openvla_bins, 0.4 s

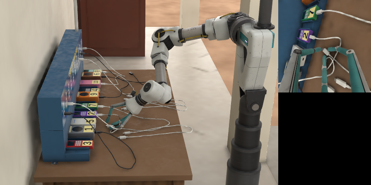R -136 154 2214, -68 56 47, 67 73 10, 28, tips 0 -20 200, 18 10 199, -18 10 199. Base. Camera 1052, 0 -91 -40

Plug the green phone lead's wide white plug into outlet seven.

128 129 128 128 128 128 32 128 131 128 126 127 128 131 126 128 128 128 128
